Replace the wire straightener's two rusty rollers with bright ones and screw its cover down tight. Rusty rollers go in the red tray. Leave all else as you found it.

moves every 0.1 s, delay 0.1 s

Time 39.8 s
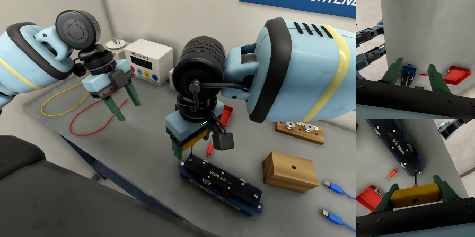C550 R510588299501600500422501437075e582529272 L467586325529594482552500585056e387563303

hold
hold
R501499501
R501498500500501500500
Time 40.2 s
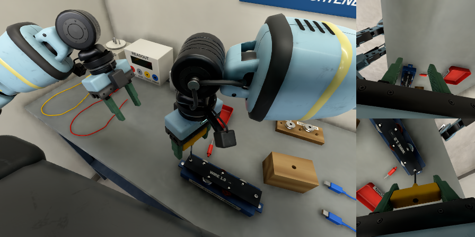C550 R510587299501600501424501436076e581528272 L467585325529594482552500585056e387563303

R502495499500508500500
R505492497500518500500
R509492495500534500500e510489494
R512494492500548500500e510486493
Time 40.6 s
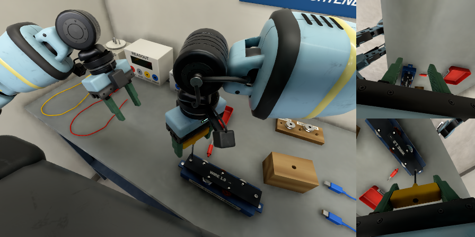C550 R511586299501600501418501443075e583527271 L467586325529594482552500585056e387563303

R514496491500555500500e512487492
R514496491499557500500e514488492
R514495492500557500500e513486490
R514496491500557500500e513485489
